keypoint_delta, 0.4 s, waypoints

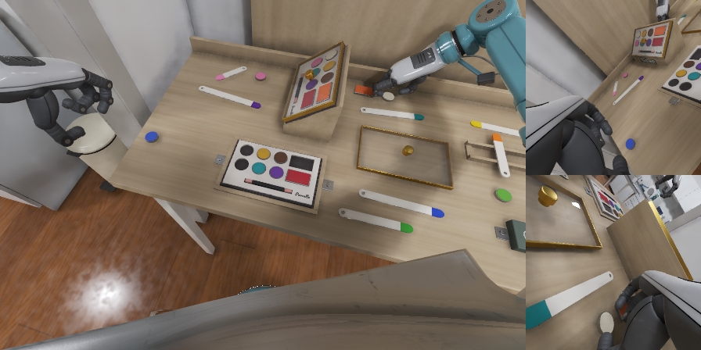R 324 456 489, -3 97 24, -99 0 -12, 25, tips 17 19 106, 17 74 108, 6 44 74. L -267 303 259, 0 100 0, -40 0 -92, 21, tips 17 -22 106, 17 -72 108, 6 -43 74. Base. Camera 466, 0 88 48, 100 0 0

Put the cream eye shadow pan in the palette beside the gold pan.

R499514501495499498509500500t500504500i500493500m500500500 L500500500502500504498500496t500500500i500500499m500500500 B500500500
